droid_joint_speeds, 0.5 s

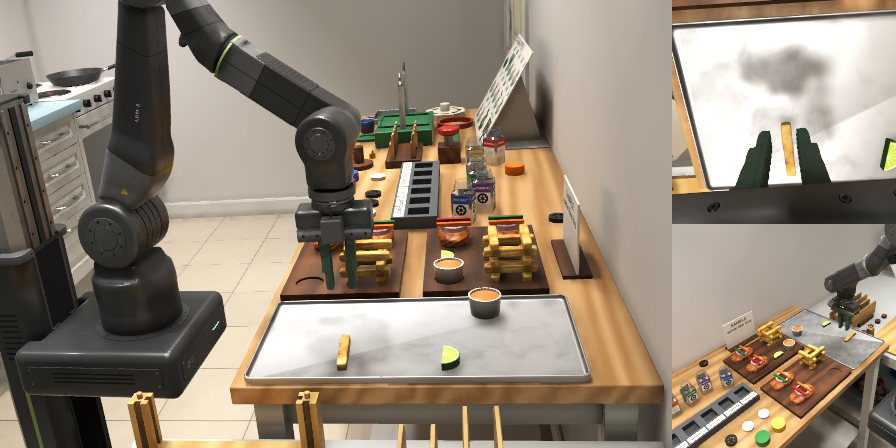R joints 5 25 100 0 55 -100, 458 -102 102, 0 0 -100, 100 8 0, 23. Torso joints 441. Base. Camera 698 -1141 580, -21 92 -34, 98 19 -9

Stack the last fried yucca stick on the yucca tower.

[0.25, 0.28, -0.04, 0.00, -0.23, -0.28, 0.79, 0.000, 0.000, 0.000, 0.000]
